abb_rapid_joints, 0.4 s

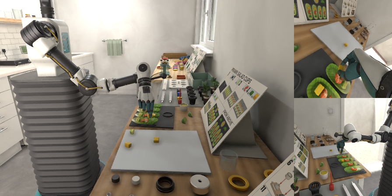R joints 34 -9 70 -45 -98 80, 542 -262 63, 0 0 -100, 11 -99 0, 7, tips 15 30 124, 16 60 125, 7 45 63, -10 43 56, -22 42 51. Torso joints 347. Base. Camera 532 -1114 434, 0 95 -32, 100 -1 -2
MoveAbsJ [34.2,-9.0,70.3,-45.2,-98.3,79.8], vmax, fine, tool0;
g_MoveTo 7.3;
Set_thumb [15.3,30.0,124.0];
Set_index [15.6,60.1,125.2];
Set_middle [6.6,44.5,62.8];
Set_ring [-10.1,42.6,56.1];
Set_little [-22.0,42.4,50.9];
Set_torso [346.7];
Set_base [0.0,0.0,0.0];

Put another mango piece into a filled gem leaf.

MoveAbsJ [41.4,-9.8,54.1,-43.9,-102.7,100.7], vmax, fine, tool0;
g_MoveTo 0.0;
Set_thumb [16.2,39.9,121.6];
Set_index [16.8,50.3,122.2];
Set_middle [6.5,44.5,62.7];
Set_ring [-10.6,42.1,56.6];
Set_little [-21.7,42.4,50.8];
Set_base [0.0,0.1,0.0];
